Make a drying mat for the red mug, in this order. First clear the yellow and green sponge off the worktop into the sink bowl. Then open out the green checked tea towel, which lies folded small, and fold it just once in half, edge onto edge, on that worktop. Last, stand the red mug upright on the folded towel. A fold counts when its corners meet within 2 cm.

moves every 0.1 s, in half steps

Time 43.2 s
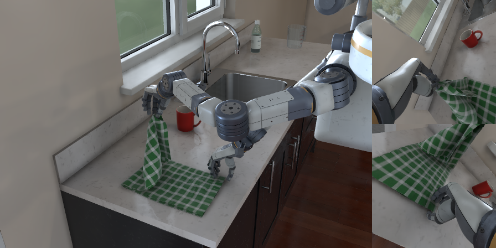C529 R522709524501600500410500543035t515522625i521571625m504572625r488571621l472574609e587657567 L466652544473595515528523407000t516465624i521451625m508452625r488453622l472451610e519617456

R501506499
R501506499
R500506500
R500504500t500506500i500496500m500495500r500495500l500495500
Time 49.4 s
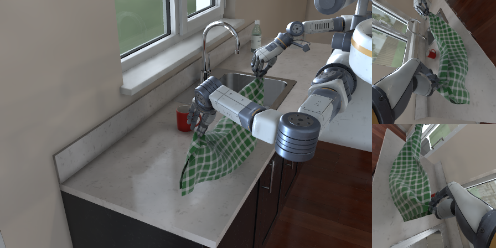C529 R568647609475596516415486449000t514538624i521552626m508551626r487547622l473549609e664599610 L503646497470594516471507405000t516465624i522450625m508452625r488453622l472451610e547605415

R522488536503484503500 L512498484499506501500
R512494519501492501500 L509498489
hold
R500500500
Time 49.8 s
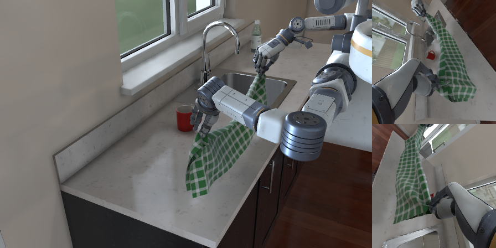C529 R570646613473595515418485445000t514538624i521552626m508551626r487547622l473549609e666597608 L504645496470594516469507405000t516464624i522450625m508452625r488453622l472451610e549604413

L499500499
hold
hold
hold
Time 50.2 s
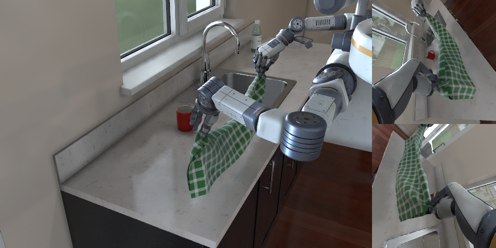C529 R570646613473595515418485445000t514538624i521552626m508551626r487547622l473549609e666597608 L504645495470594516469507405000t516464624i522450625m508452625r488453622l472451610e549604413

R501500501 L499500499
R503500506 L497500494
R505500509501500499500 L495500491
R507500510 L493500490
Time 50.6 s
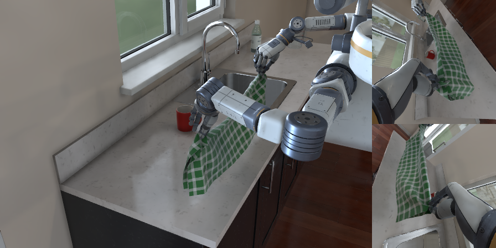C529 R570646614473595516418486445000t514538624i521552626m508551626r487547622l473549609e666597608 L503645494470594516469507405000t516464624i522450625m508452625r488453622l472451610e550603413

R505500512 L495500488
R505500512 L496500490
R507500510 L493500490
R499500496 L500500503
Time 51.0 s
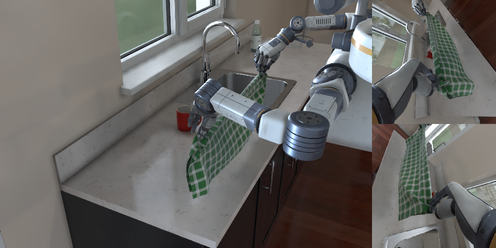C529 R571646615473595515418486445000t514539624i521552626m509552626r487547622l473549609e666597608 L503645492470594517469507405000t516464624i522450626m508452625r488453622l472451610e550603413

hold
hold
hold
hold
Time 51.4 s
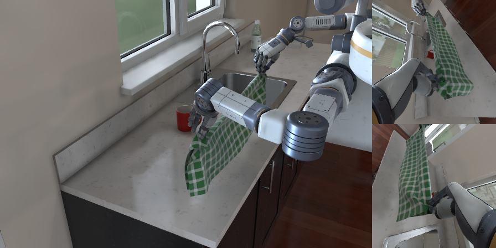C529 R571646615473595516418486445000t514539624i521552626m509552626r487547622l473549609e666597608 L503645493470594516469507405000t516464624i522450626m508452625r488453622l472451610e550603413

hold
hold
hold
hold
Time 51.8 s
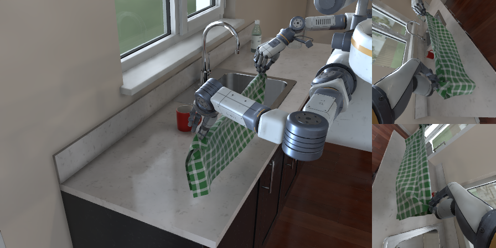C529 R571646615473595516418486445000t514539624i521552626m509552626r487547622l473549609e666597608 L503645493470594516469507405000t516464624i522450626m508452625r488453622l472451610e550603413

hold
hold
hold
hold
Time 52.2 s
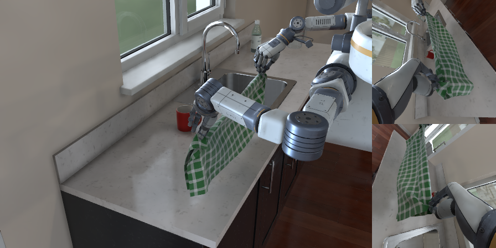C529 R571646615473595516418486445000t514539624i521552626m509552626r487547622l473549609e666597608 L503645493470594516469507405000t516464624i522450626m508452625r488453622l472451610e550603413

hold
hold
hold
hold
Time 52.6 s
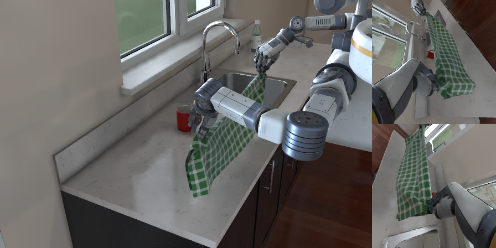C529 R571646615473595516418486445000t514539624i521552626m509552626r487547622l473549609e666597608 L503645493470594516469507405000t516464624i522450626m508452625r488453622l472451610e550603413

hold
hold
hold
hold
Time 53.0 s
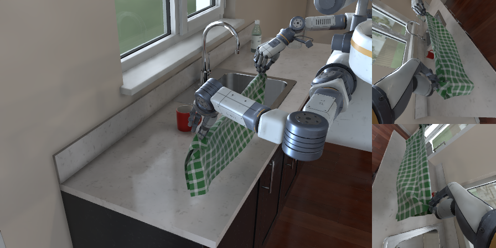C529 R571646615473595516418486445000t514539624i521552626m509552626r487547622l473549609e666597608 L503645493470594516469507405000t516464624i522450626m508452625r488453622l472451610e550603413

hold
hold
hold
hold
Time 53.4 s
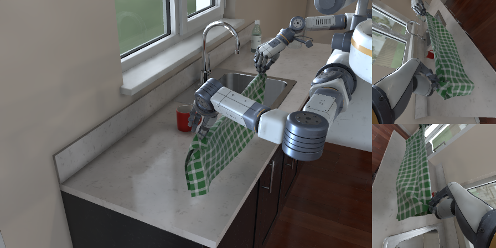C529 R571646615473595516418486445000t514539624i521552626m509552626r487547622l473549609e666597608 L503645493470594516469507405000t516464624i522450626m508452625r488453622l472451610e550603413

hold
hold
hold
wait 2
R497512503 L499514501
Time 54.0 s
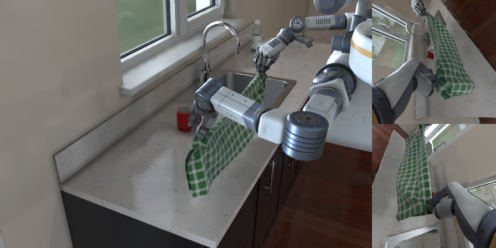C529 R571647615473595516418486445000t514539624i521552626m509552626r487547622l473549609e666597608 L503646493470594516469507405000t516464624i522450626m508452625r488453622l472451610e550603413

R494528505500500503500 L493530504
R487548509501500504500 L485548508
R478560512503500506500 L480560510
R467564520 L468564516
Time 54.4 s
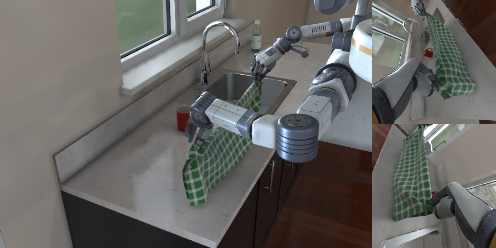C529 R567658617470594516418484444000t514539624i521552626m509552626r487547622l473549609e663600610 L499657495470594517469507405000t516464624i522450626m508452625r488453622l472451610e547605415

R458562525 L456564523
R451558529 L451560526
R449558530 L449558527
R451558529 L449558527
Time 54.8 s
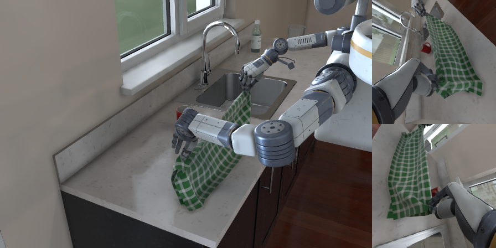C529 R557669622470594516418484444000t514539624i521552626m509552626r487547622l473549609e653612615 L490668501471594517469507405000t516464624i522450626m508452625r488453622l472451610e538613422

R454558526 L452560525
R458562525 L456562523
R462566524 L459566521
R464568522 L462568521
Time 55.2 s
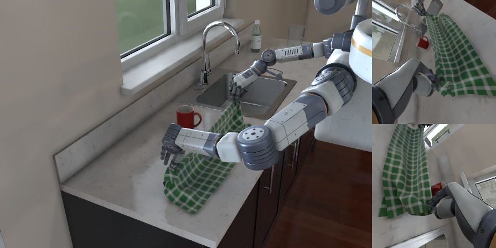C529 R546685628470594516419484444000t514539624i521552626m509552626r487547622l473549609e641624616 L479684507471594517469508405000t516464624i522450626m508452625r488453622l472451610e531622433

R464568522 L464570520499502501500e479538554
R467564520 L467566517e482532554
R471560518 L468560516
R478552515 L477550510
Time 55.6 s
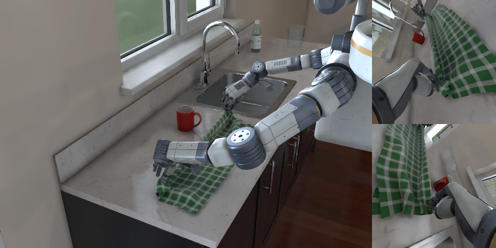C529 R539699632470594516419484444000t514539624i521552626m509552626r487547622l473549609e629634613 L472698511471594517468507405000t516464624i522450626m508452625r488453622l472451610e527631445

R487542509 L484542506
R493534507 L489534502
R496526504 L494526500
R499514501 L497514500
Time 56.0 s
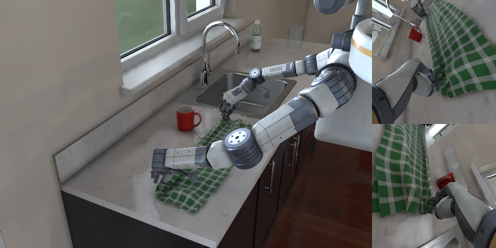C529 R537705633470594516419484444000t514539624i521552626m509552626r487547622l473549609e623639611 L470705512471594517469507405000t516464624i522450626m508452625r488453622l472451610e526635452

hold
R501500501 L499502499
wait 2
Rt506536481i498479490 Lt504464482m497510494
Rt504525488i499488494m496493496r499506501l498505501 Lt502474489i498511495m497503497r499494500l499495501
Rt502502498i500505499m496506499r500513501l498516501 Lt500496498i500493500m497490500r499484501l498487501
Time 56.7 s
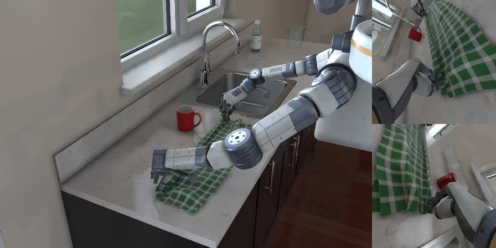C529 R537706633470594517419484444000t514539624i521552626m508552626r487548622l473550610e623639610 L470705512471594517469507405000t516464624i521450626m508451625r487452622l472450610e526635453

Rt501485500i500517500m497516499r500525502l499524500 Lt499512501i501483501m498480502r500477500l500479500
Rt501482501i499517500m499514499r500517499l500516499 L500500500t499516501i500480499m498483500r500481500l501482499
Rt500482501i499516500m499515500r501510499l501506499 Lt499517501i500483499m499485500r501489499
R499500499t500493500i500506500m499507500r500503498l501504499 Lt500507500i499493499m499493499l501495499
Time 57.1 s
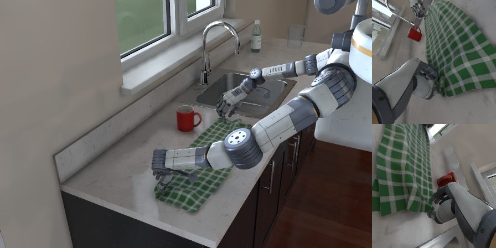C529 R537706634470594517419484444027t515526624i521568625m505566625r487569623l471571610e623639610 L470705512470594517469507405027t515474624i521432626m505433625r487430622l472430610e526635452

Rt500499500 Lm500497500
R499498499 L501498501t500499500
R500486500r500501500 L501484501
R500468500e512478513 L500466500
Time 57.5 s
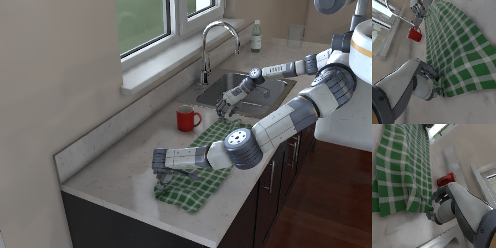C529 R537704633470594517419484444034t515522624i521571625m504571625r487571621l472574609e623638611 L470704512470594517469507405035t515478624i521428625m504429625r488428622l472427609e527635452

R500446497e522466521 L503444500
R505434493500504500500e530462521 L510432499500496500500
R509444483494516497500e540460517 L519446497502480496500
R512464475490530495500 L523470495502466490500
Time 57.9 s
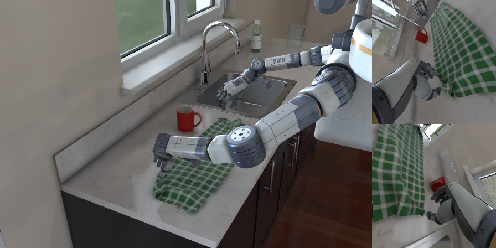C529 R539692632472594517415484449034t515522624i521571625m504571625r487572621l472574609e630630615 L472692511470594515475507403034t515478624i521428625m504429625r488428622l472427609e527628443

R514482474489536494500 L524486497502458487500
R514492474486540494500 L520492498503456489500e509472468
R514498471486540494500 L520496498503458489500
R516498470486540494500e518494499 L521498497503458489500
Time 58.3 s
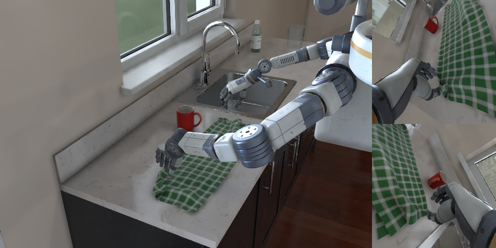C529 R542690626482597516404486476034t515522624i521571625m504571625r487572621l472574609e636624617 L477690510475597507507509401034t515478624i521428625m504429625r488428622l472427609e529622435

R516500470486538494500e520506495 L524500497503458489500
R517502471488540492500e517516492 L527500497502458487500
R515502472488542492500 L530500497503458486500e513508485
R517502471486544494500 L529502496503456486500e519520482
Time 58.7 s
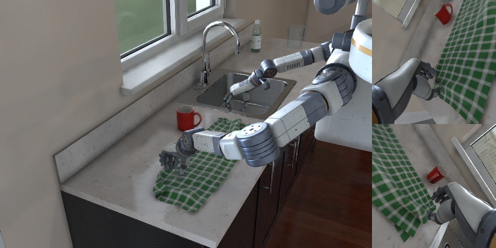C529 R546691619491599511401490507034t515522624i521571625m504571625r487572621l472574609e640626616 L483690510482598503538509408034t515478624i521428625m504429625r488428622l472427609e532620431

R519502467486546494500 L529504493502450487500e518522487
R520502468488546492500 L529500496502446487500e512516492
R517502474489540494500 L530500494502446487500
R512502478490532495500 L527500494503450489500
